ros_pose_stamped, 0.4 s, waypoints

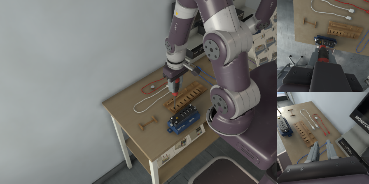R 409 -191 218, 52 53 -67, 84 -45 29, 26. L 333 158 244, 1 0 -100, 4 -100 0, 30. Base. Camera -156 618 940, 60 -34 -73, -59 -80 -11
right_pose: {position: {x: 0.4088, y: -0.1914, z: 0.2181}, orientation: {x: -0.754, y: -0.518, z: -0.396, w: 0.078}}
right_gripper: {position: 0.0262}
left_pose: {position: {x: 0.3333, y: 0.1581, z: 0.2437}, orientation: {x: -1.000, y: -0.018, z: -0.004, w: 0.000}}
left_gripper: {position: 0.0304}
base: {forward: 0.0000, left: 0.0000, turn_left: 0.000}

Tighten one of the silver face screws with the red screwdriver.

left_pose: {position: {x: 0.3223, y: 0.1658, z: 0.2442}, orientation: {x: -0.947, y: -0.322, z: -0.003, w: 0.002}}
left_gripper: {position: 0.0003}
